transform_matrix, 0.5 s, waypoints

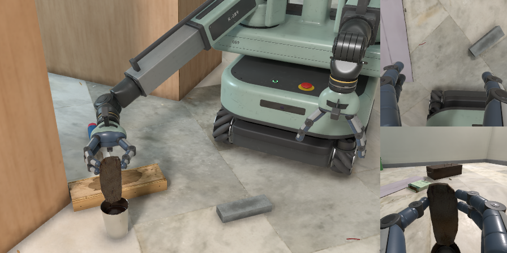R 776 -282 232, 81 58 -11, 58 -81 2, 43, tips 0 -32 145, 12 27 146, -12 30 146. L 494 175 261, 0 0 -100, 0 -100 0, 126, tips 0 75 145, 12 -74 147, -12 -74 147. Camera 1444 253 830, -78 -38 -51, -44 90 0
right matrix: 0.082 0.584 0.808 0.776 0.082 -0.812 0.579 -0.282 0.993 0.019 -0.114 0.232; gripper: 0.043; thumb: 0.000 -0.032 0.145; index: 0.012 0.027 0.146; middle: -0.012 0.030 0.146
left matrix: 1.000 0.000 0.000 0.494 0.000 -1.000 0.001 0.175 0.000 -0.001 -1.000 0.261; gripper: 0.126; thumb: 0.000 0.075 0.145; index: 0.012 -0.074 0.147; middle: -0.012 -0.074 0.147

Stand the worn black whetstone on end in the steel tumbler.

right matrix: 0.075 0.591 0.803 0.769 0.070 -0.806 0.587 -0.286 0.995 0.012 -0.102 0.173; gripper: 0.029; thumb: 0.000 -0.007 0.137; index: 0.012 0.008 0.140; middle: -0.012 0.011 0.141
